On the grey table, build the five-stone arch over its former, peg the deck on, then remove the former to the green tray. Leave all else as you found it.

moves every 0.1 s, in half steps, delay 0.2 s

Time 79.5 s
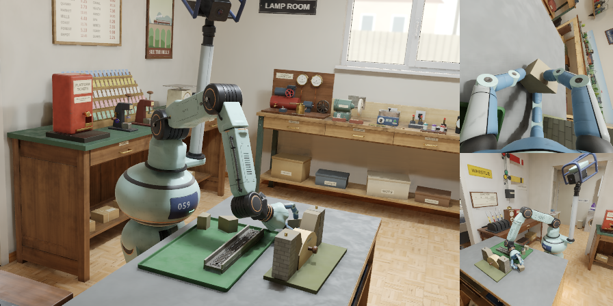C513 R560641639568542561573454450038t500471646i520511644m474517646e494542640

R467420439515554503500
R463432424515558503500
R461444413516560500500m515485492
R461450405516560497500
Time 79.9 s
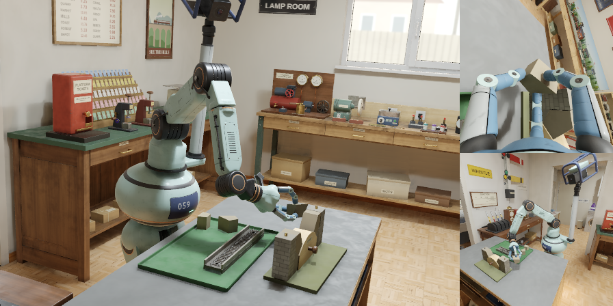C513 R555624628583539539553461425038t500471646i520511644m474516646e485527643

R460458398516560497500
R463466396516560494500
R467478387516560492500
R475490388518556490500
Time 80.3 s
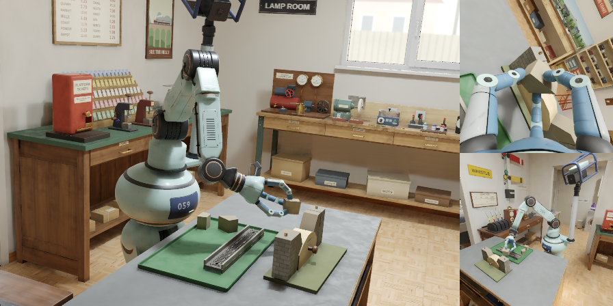C513 R547614606594535503514471405038t500471646i519511644m473516646e475518646

R492510405516544492500i492498497
R508524428512532493500
R511522460506518495500
R509512485503508497500
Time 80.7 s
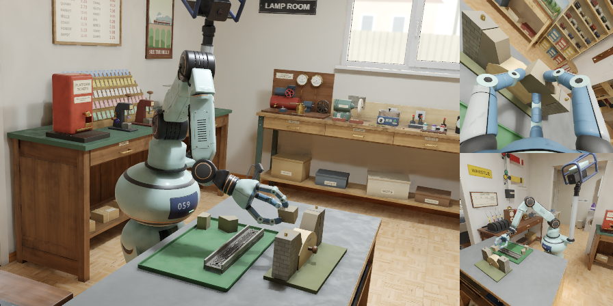C513 R543613582591531473477484404038t500471646i519511644m473516646e473519644

hold
hold
hold
hold
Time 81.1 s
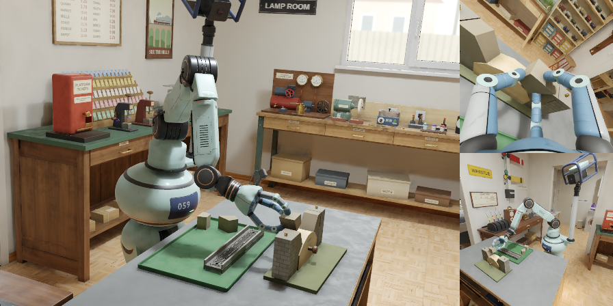C513 R544615579590530468471487405038t500471646i518511644m473516646e475522641

R505512496497500503500
R511524494497500505500
R508526494497498505500i493498498m516485492
R502520496
R500516497498500501500
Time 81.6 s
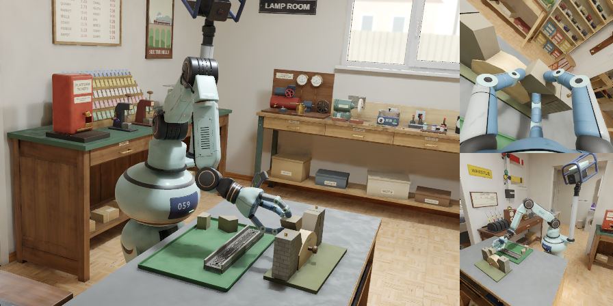C513 R546618578589531468471485405038t500471646i518511644m473516646e476524641

R500514497t500510497i495499498m513489494
R499508498t500503499i498500499m504496498
R499504498t500499500i501501500m499501500
Rt500497500i503502500m498501500
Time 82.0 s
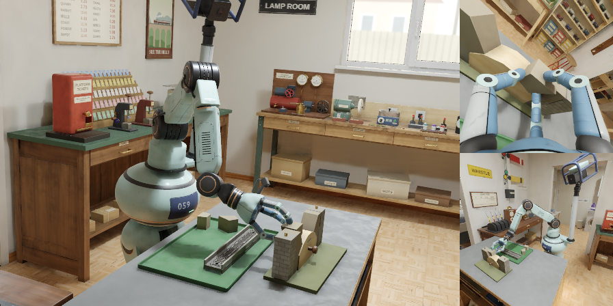C513 R546621577589532468472483405038t500471646i518511644m473515646e477527639

Rt500495500i505503500m496502500
Rt500489500i514507501m492505500
Ri513507502m493504500
Rt500495500m497502500
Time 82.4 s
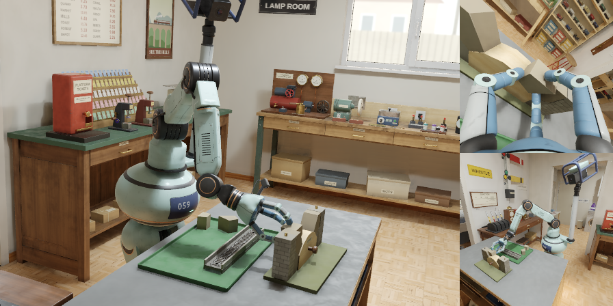C513 R546622577589532468472483405045t500468646i521513644m470517646e477527639

Ri505503501
R497498503
R487496513
R481492524i501500500
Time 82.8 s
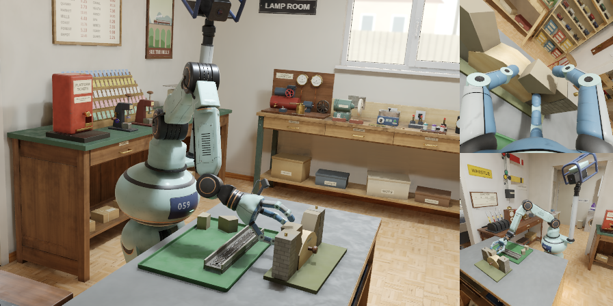C513 R546622577589532468472483405064t500459646i533519646m465520646e477527639

R495480535
R515474537
R527482520
R527494498
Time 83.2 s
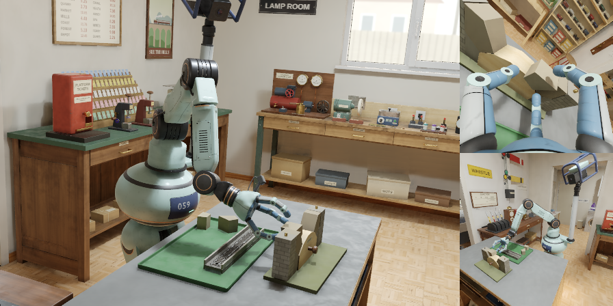C513 R543620582589532468472483406064t500460646i534520646m465520646e476523641

R520500489
R512500493
hold
hold
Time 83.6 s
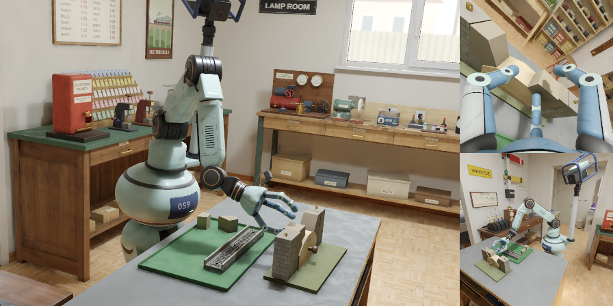C513 R548618584589532468472483406064t500460646i534520646m465520646e478522643

hold
R479494509
R457486523501498502500
R447476531506492508500t500503499i495497499m505497499
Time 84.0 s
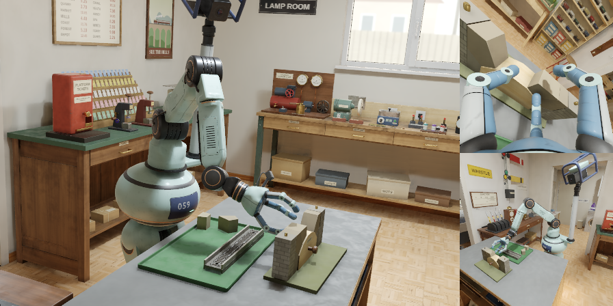C513 R549618583589532468472483405064t500460646i534520646m465520646e478522643

R451470535511486514500t500499500i500500501m500500501
R453474544515482524500t500503500i496498500m504498500
R452482552516478531500t500500501i502501501m498501501
R452490558515476537500
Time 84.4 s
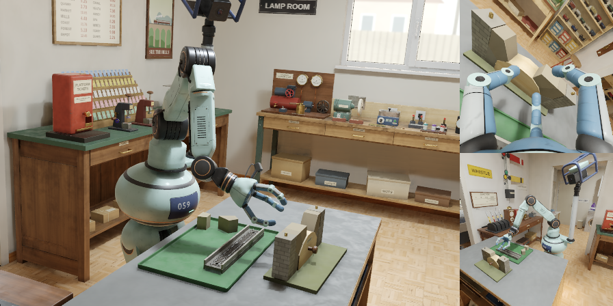C513 R540614588589536472476485404060t500461646i533519646m467519646e472514647

R456498557512478539500m498501500
R458502556507480543500
R459508557504478546500
R462512557501478546500
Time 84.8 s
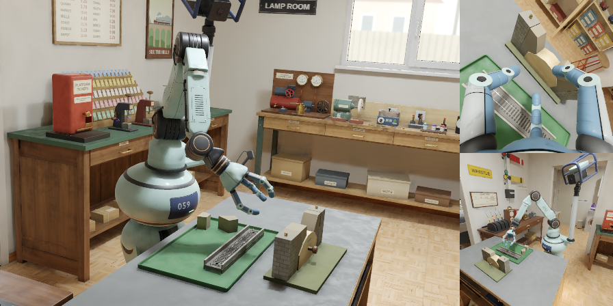C513 R529611602579561492496492400062t500461647i533519647m466519647e466504657

R465516558497480547500
R466520556494480546500
R468522555493478545500
R468528555489476543500
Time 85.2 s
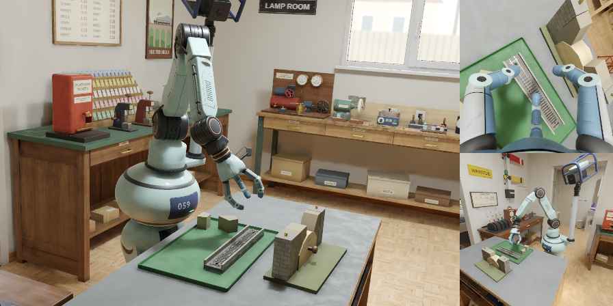C513 R519615615554584502514494401062t500461647i534519647m466520647e466497668

R469534554486474540500
R472540551487472537500
R476544546487472534500
R484548534489476527500
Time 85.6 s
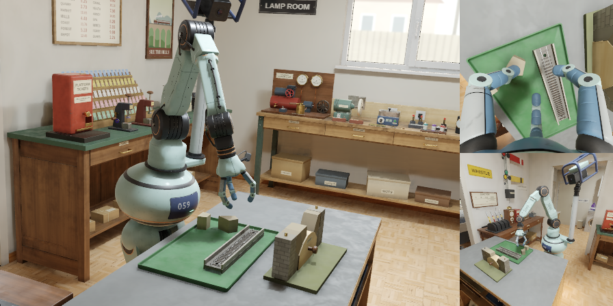C513 R511621627525597501532493406062t500461647i534519647m466520647e469494675

R491548523493480519500
R495534512496488511500
R498516504499496506500
hold
